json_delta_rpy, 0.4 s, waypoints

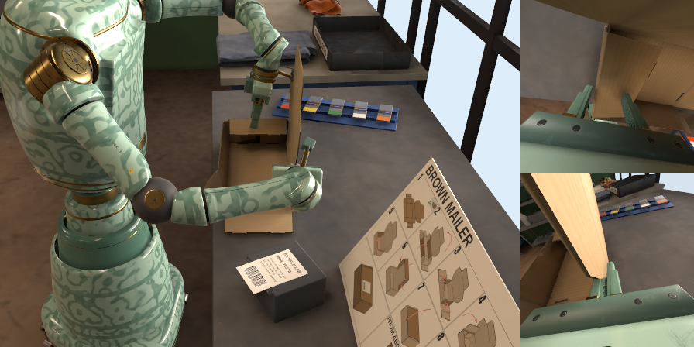R 556 -106 74, -6 93 -36, 100 5 -4, 3. L 442 111 91, -20 -5 -98, 6 -100 4, 53. Base. Camera 555 -1218 794, -6 83 -55, 100 7 0

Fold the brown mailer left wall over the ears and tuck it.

{"right": {"position": {"x": 0.4, "y": 0.0, "z": 0.0}, "rotation": {"roll": -0.3, "pitch": -0.5, "yaw": -0.2}, "grip": 0.00}, "left": {"position": {"x": -9.8, "y": 2.7, "z": -0.5}, "rotation": {"roll": 1.9, "pitch": -1.8, "yaw": 4.4}, "grip": 0.73}, "base": {"forward": 0.0, "left": 0.1, "turn_left": 0.0}}
